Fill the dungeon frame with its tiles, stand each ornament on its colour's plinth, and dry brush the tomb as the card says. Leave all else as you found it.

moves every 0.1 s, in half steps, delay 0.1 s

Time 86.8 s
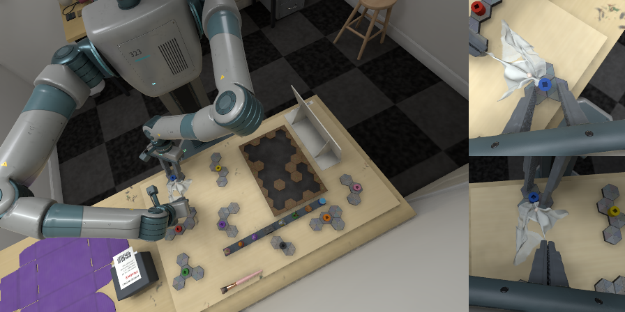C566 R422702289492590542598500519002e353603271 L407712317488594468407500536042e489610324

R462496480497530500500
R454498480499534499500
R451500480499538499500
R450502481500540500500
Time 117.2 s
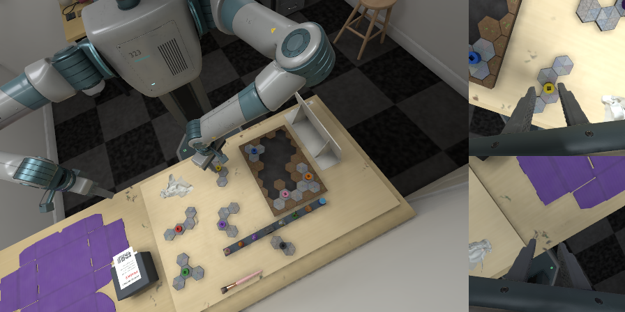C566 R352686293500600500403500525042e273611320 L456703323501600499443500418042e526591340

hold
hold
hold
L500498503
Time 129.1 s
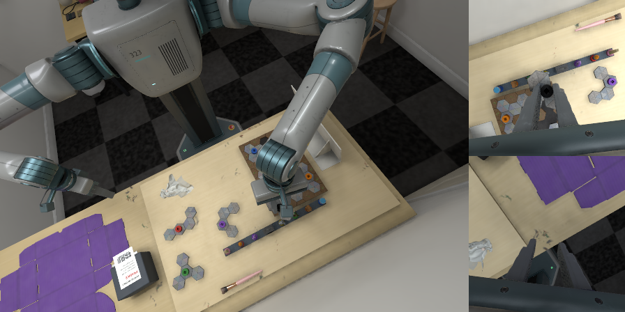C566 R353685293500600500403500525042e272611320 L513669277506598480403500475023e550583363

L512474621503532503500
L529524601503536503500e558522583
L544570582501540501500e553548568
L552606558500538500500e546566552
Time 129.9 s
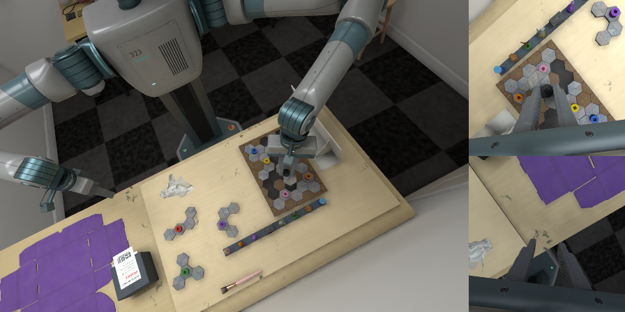C566 R353685293500600500403500525042e272611320 L522681305497598480401500513023e567591388

L518582511497510500500
L512580507497508500500
L508576506
L504564504
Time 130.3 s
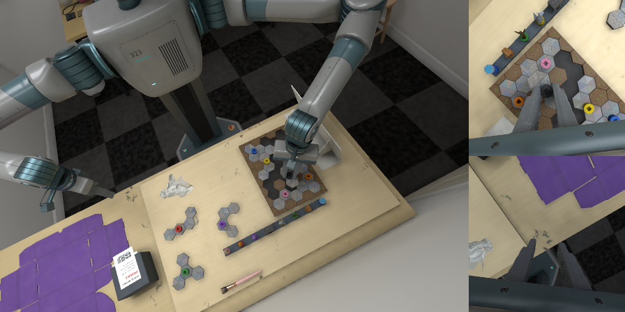C566 R353685293500600500403500525042e272611320 L526696306495598480402500520023e569600389

L501550501
L500528503
hold
L500502503
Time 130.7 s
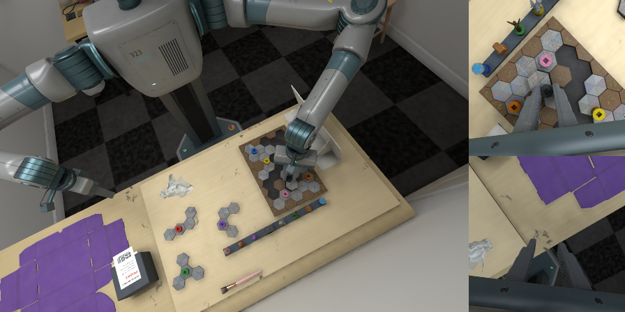C566 R353685293500600500403500525042e272611320 L526706306495598480402500521023e569605387

hold
hold
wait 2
L499498501
hold
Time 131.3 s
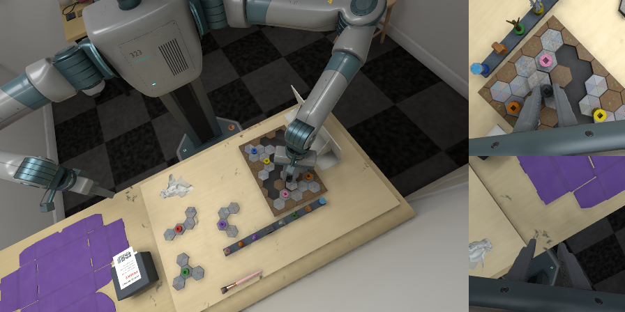C566 R353685293500600500403500525042e272611320 L526706306495598479402500521023e569606387

hold
hold
L500502503500502500500
L498506504
L497510503
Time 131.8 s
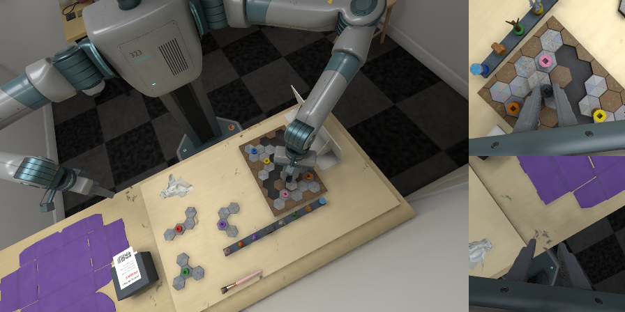C566 R353685293500600500403500525042e272611320 L526707306495598480402500522023e569606387

L499512501
L501514501
L501514501
L500510503
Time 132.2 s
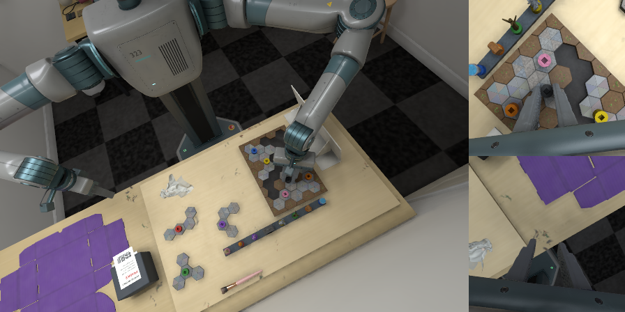C566 R353685293500600500403500525042e272611320 L526709306495598480402500522023e569607386

hold
hold
L500502503500500500514
L500502503500500500509
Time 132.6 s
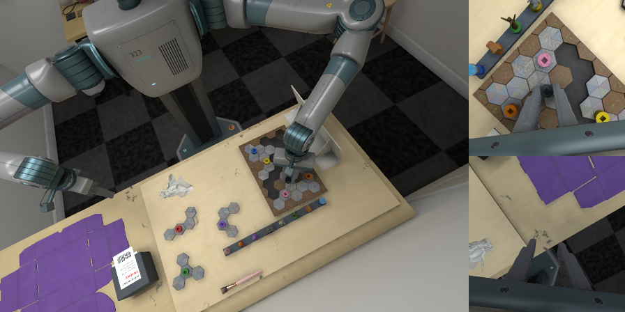C566 R353685293500600500403500525042e272611320 L526710306495598480402500522024e569608386

hold
hold
L500498503
L500482503e499486499
L499464501
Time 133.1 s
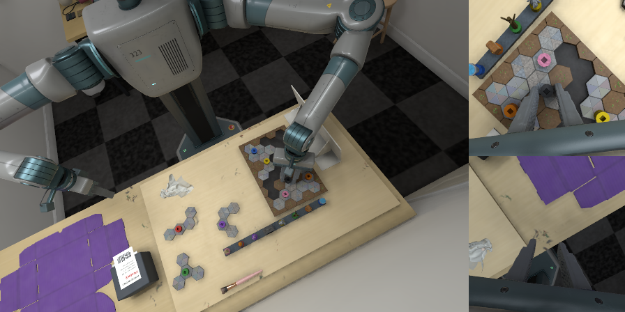C566 R353685293500600500403500525042e272611320 L526710306496598480402500522032e569608386

L492444497500502500500
L479438489501504499510
L457448477504508499500
L433464461506512497500
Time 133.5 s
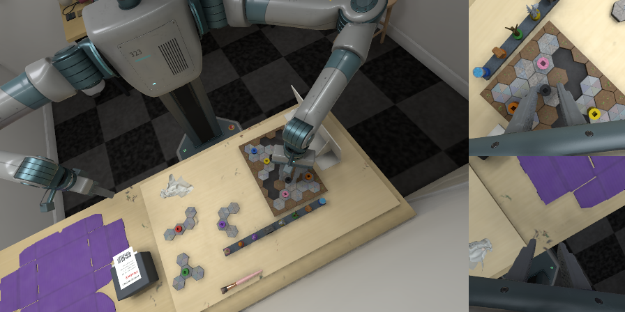C566 R353685293500600500403500525042e272611320 L524702305496598480403500523042e569603386

L407482445509516495500e438486393
L388494433510518493500e419490373
L375498425510520493500e404494365
L369498425509522495500e395500371
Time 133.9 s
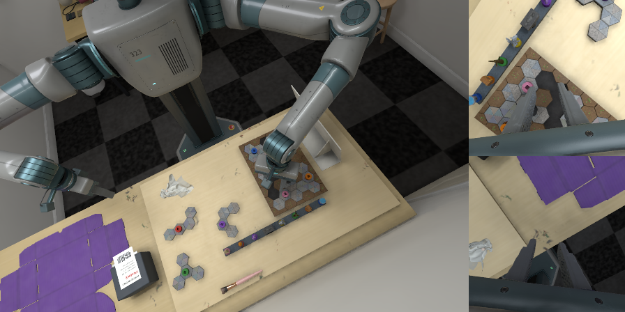C566 R353685293500600500403500525042e272611320 L509699296497599486405502532042e560600371

L369498425510522496500e388508377
L371498426510522496500e382512386
L372498425510520496500e376518394
L374498426510520496500e372522404
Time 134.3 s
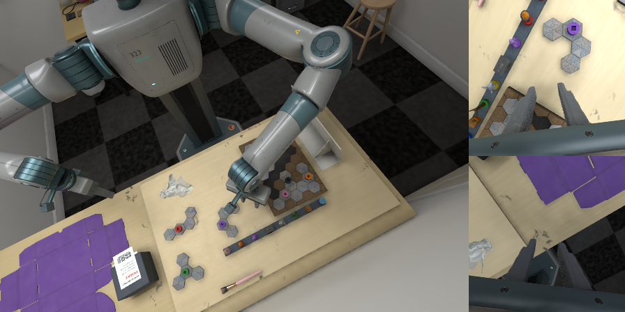C566 R353685293500600500403500525042e272611320 L487699282498600493410502544042e542600350

L381500431509520497500e370524414
L394504440509518497500
L418516453504514499500
L442532467503510497500
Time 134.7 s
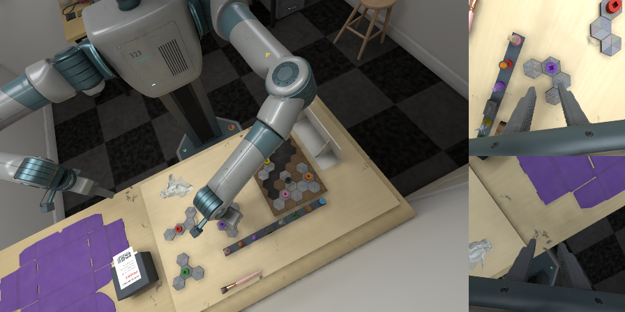C566 R353686293500600500403500525042e272611320 L467699270500600499416500554042e521604335

L467542482
L485540492
L496526498
L499510501499500501500
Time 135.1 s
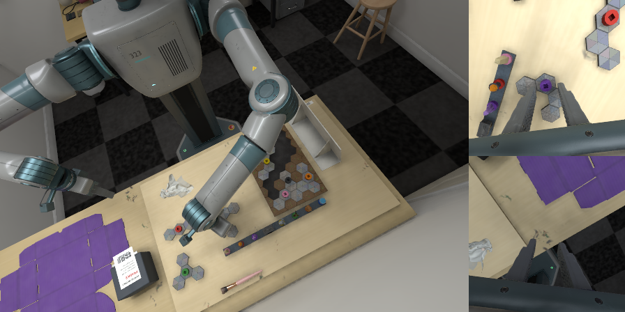C566 R353685293500600500403500525042e273611320 L461706267501600501418500557042e511610330

L500500503
hold
hold
hold
L503512500
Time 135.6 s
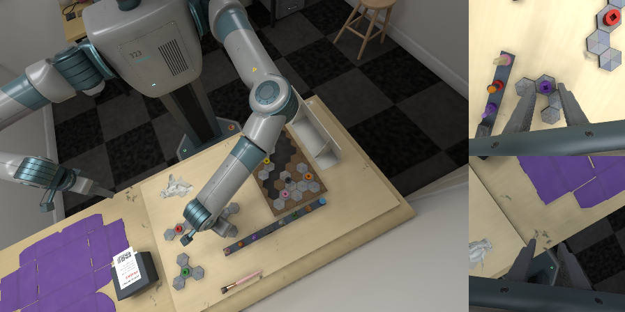C566 R353685293500600500403500525042e272611320 L461707267500600500418500557042e511611330

L501522499
L501530499
L501524499
L503516500
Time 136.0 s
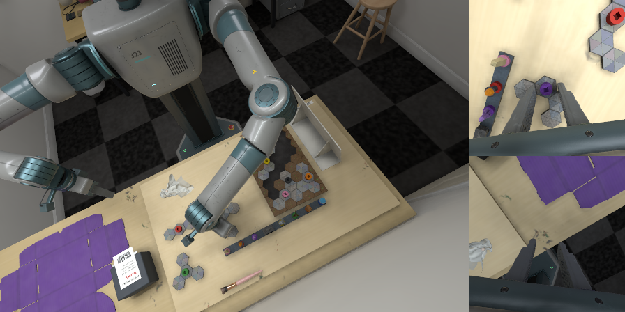C566 R353685293500600500403500525042e272611320 L461710266500600500418500557042e510614330

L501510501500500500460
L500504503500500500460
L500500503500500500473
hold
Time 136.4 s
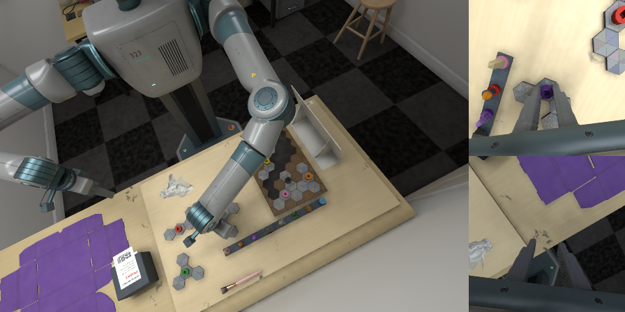C566 R353685293500600500403500525042e273611320 L461712266500600500418500557023e510615330

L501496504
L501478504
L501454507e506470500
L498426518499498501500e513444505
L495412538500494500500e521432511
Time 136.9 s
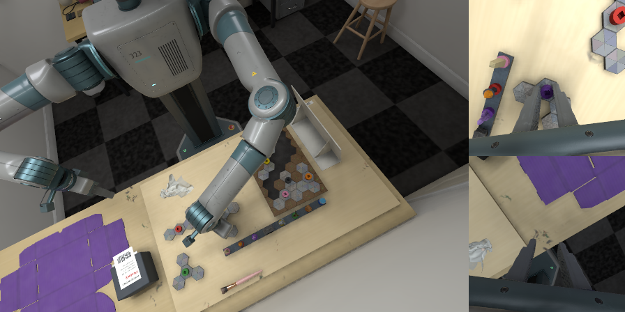C566 R353685293500600500403500525042e273611320 L461710266500600500418500557023e510614330

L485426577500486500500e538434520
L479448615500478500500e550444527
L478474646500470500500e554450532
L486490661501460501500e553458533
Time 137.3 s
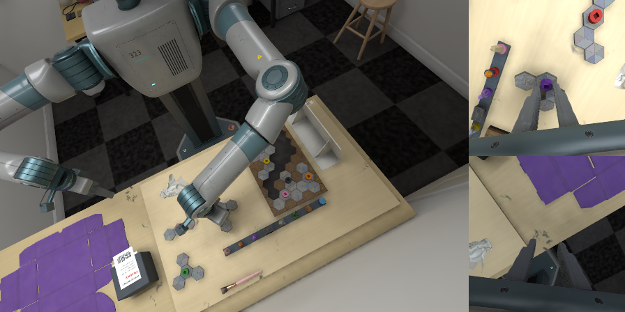C566 R353685293500600500403500525042e273611320 L458697276500600499414501551025e516602333

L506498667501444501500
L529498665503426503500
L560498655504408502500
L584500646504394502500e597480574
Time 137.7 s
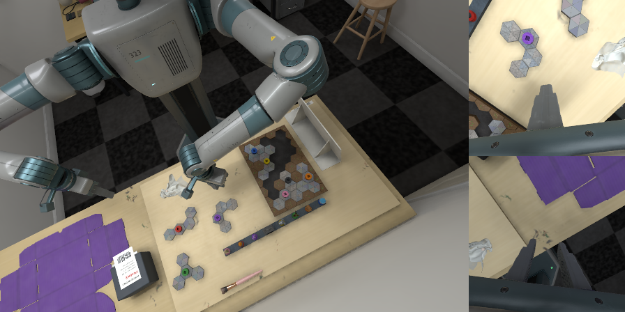C566 R353685293500600500403500525042e273611320 L458696303500600498403501524000e527594340

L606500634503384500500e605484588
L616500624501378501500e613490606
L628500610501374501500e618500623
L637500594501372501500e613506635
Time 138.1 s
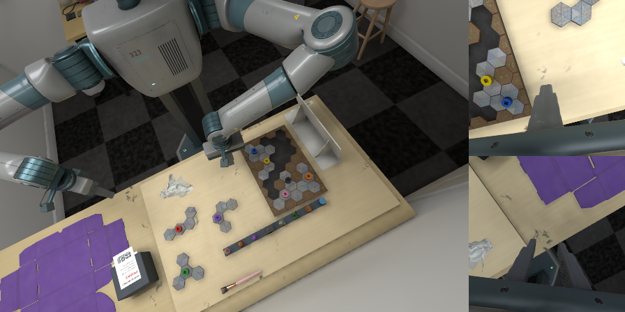C566 R353685293500600500403500525042e273611320 L474696325500600499408500461000e544591354

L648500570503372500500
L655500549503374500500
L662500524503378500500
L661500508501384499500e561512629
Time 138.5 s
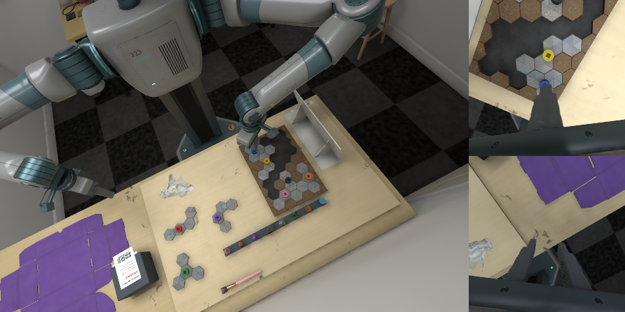C566 R353685293500600500403500525042e272611320 L498696338500600499459499409000e563592379

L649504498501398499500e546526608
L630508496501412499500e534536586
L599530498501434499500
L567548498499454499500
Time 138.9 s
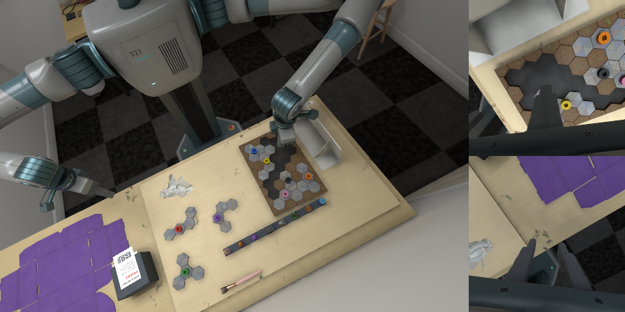C566 R353685293500600500403500525042e272611320 L523697339499600500521500402000e573596400

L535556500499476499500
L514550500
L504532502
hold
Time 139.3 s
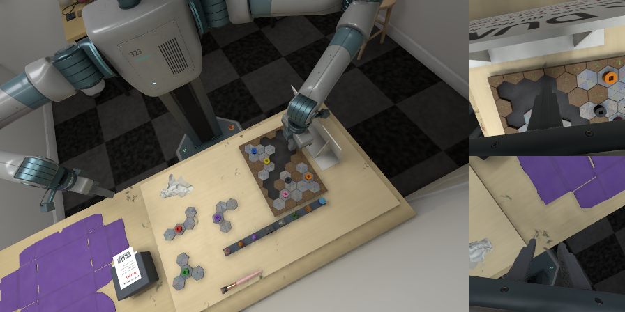C566 R353685293500600500403500525042e272611320 L532705338499600500540500409000e575603404

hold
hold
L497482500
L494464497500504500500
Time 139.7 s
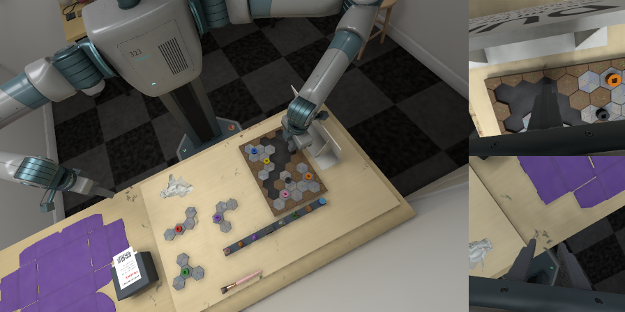C566 R353685293500600500403500525042e272611320 L532707339500600500540500408000e575604403

L486452488500514500500
L474452481500528500540
L456464465500546500540e479476443
L439476450500564500535e470480418
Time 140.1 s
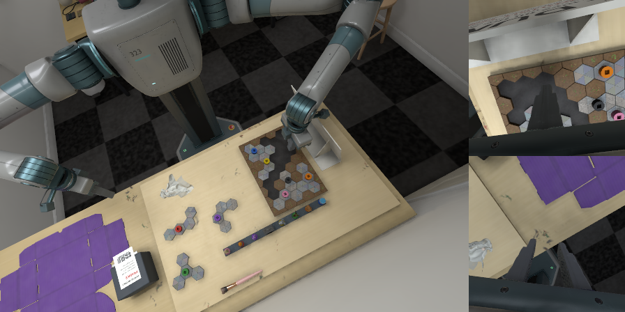C566 R353685293500600500403500525042e272610320 L530701337500600500534500406007e574601402

L420488432500586500500e460484395
L404494420500602500500e447490377
L393498412500614500500e434498365
L388498407499618499500e427502366
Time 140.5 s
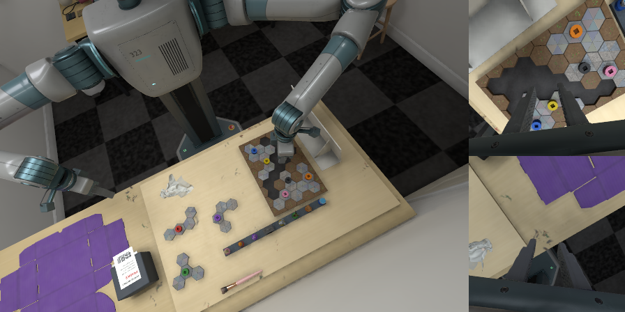C566 R353685293500600500403500525042e272611320 L518698326500600500490500401042e568598387

L388500407497620500500e422508376
L388498407499620501500e415506383
L390498409499620501500e408508387
L388498407499620501500
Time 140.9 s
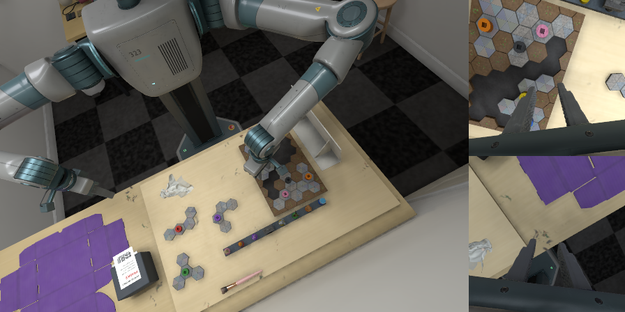C566 R353686293500600500403500525042e272611320 L499698310500600500428501430042e555598365

L388498407499620501500
L388500407499620501500
L388498407499620501500e394528413
L391498410497618500500e388526418
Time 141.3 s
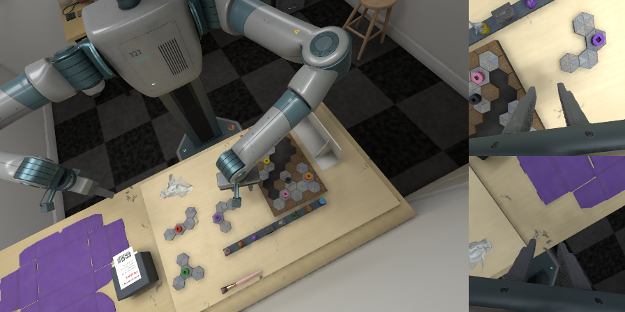C566 R353685293500600500403500525042e272611320 L480698294500600501400500493042e539601348

L399500416497610500500e389522428
L411504425497598500500
L430520440497578500500
L448536456497558500500
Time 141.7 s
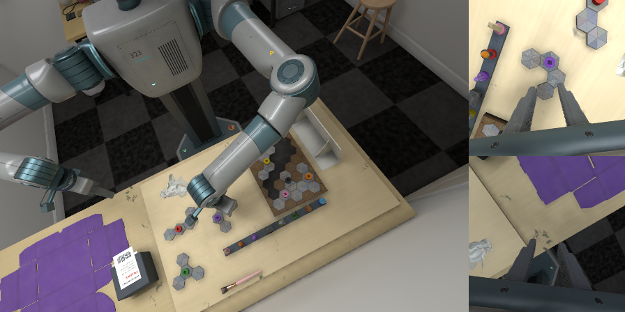C566 R353686293500600500403500525042e272611320 L463699279500600501417500556042e521605335

L468544475497534500500
L486542488499518501500
L497526497
hold
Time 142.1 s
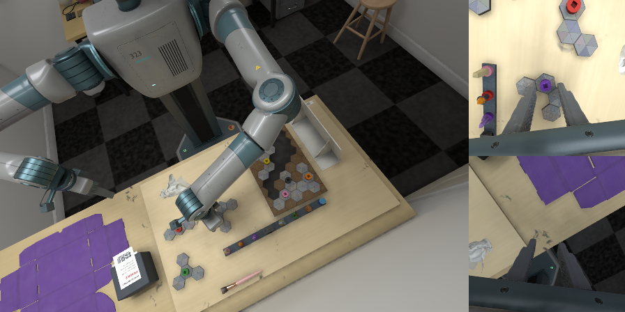C566 R353685293500600500403500525042e273611320 L456705273500600500435500576042e512611331

hold
L501498504
hold
hold
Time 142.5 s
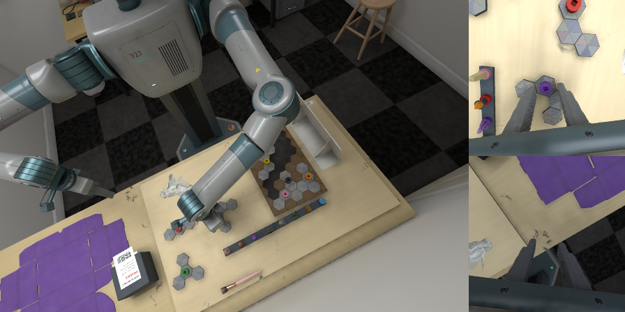C566 R353685293500600500403500525042e272611320 L456707273500600500435500576042e512613331

L503508500
L503520500
L503526500499498499500
L501524501
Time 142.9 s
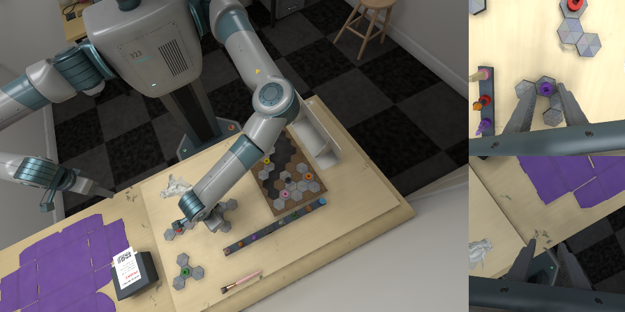C566 R353685293500600500403500525042e272611320 L456709272500600500435500576042e512614331

L501518501
L500510503500500500460
L501504501500500500460
L501500501500500500476
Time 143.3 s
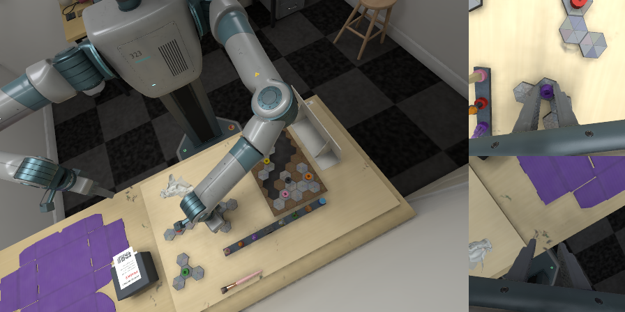C566 R353685293500600500403500525042e272611320 L456712272501600500435500576024e512616330

hold
L500496503
L500478503
L501456504e503468500
L511428512499490501500
L523416525500476500500
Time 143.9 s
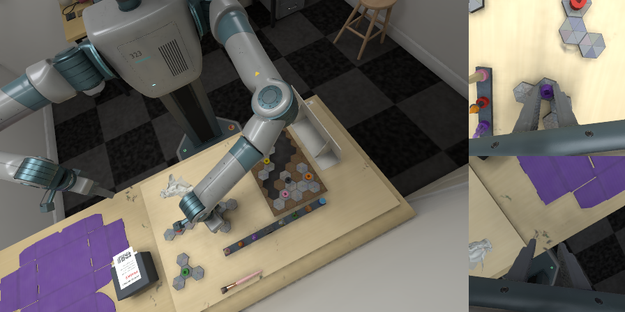C566 R353686293500600500403500525042e273611320 L456710272501600500435501576023e512615330

L549426544500450500500
L571446565501426501500e576452541
L594470582501404501500e597460557
L606486593501390501500e605466569
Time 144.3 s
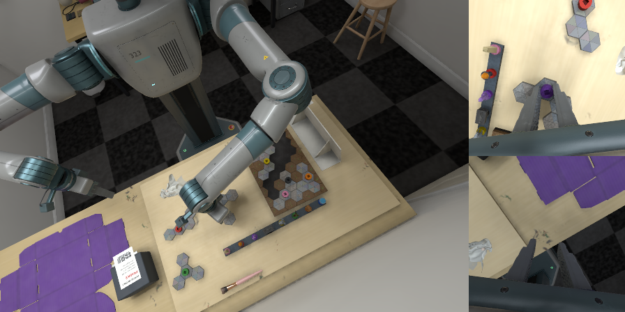C566 R353685293500600500403500525042e273611320 L462698278501600499419501558023e521605335

L614496601501382501500e609476579
L614498604501380501500e605476586
L614498604501378501500
L614498604501378501500
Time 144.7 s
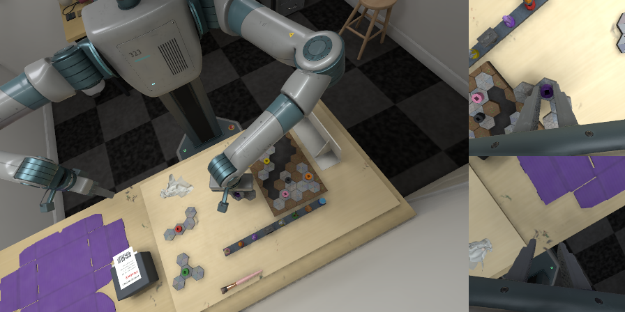C566 R353685293500600500403500525042e272610320 L480696294500600499400500496023e540599348

L615500603503378500500
L615498603501380499500e587490610
L615500603501380499500e581492616
L614498601500380500500e575496621
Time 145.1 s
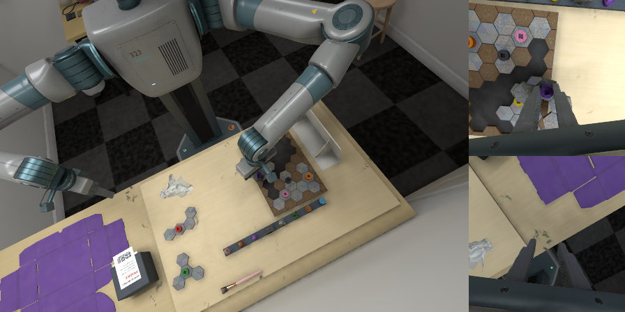C566 R353685293500600500403500525042e272611320 L500696311500600499427500432023e556597366

L611498601501380501500e569504627
L609500598501384501500e562506631
L598504590501396501500e550510621
L584510575500410500500e536516600
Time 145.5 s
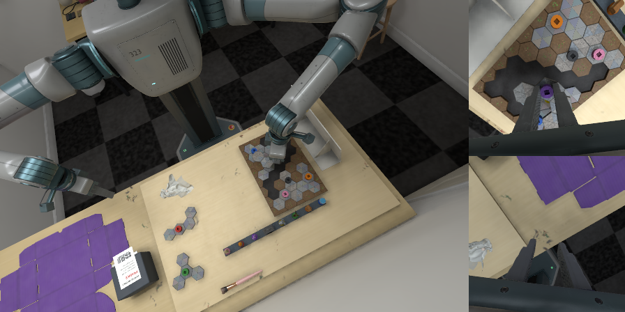C566 R353685293500600500403500525042e272611320 L518696327500600499488499401023e569596388

L560530556501434499500e525522567
L541550538501456499500e514530536
L522556521501476499500e507530510
L511548509e502526496
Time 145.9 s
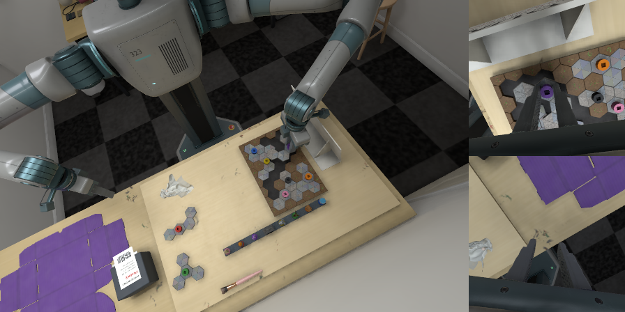C566 R353685294500600500403500525042e272611320 L530700338500600500532500405023e574600403

L503528503e502514496
L500512503
hold
hold
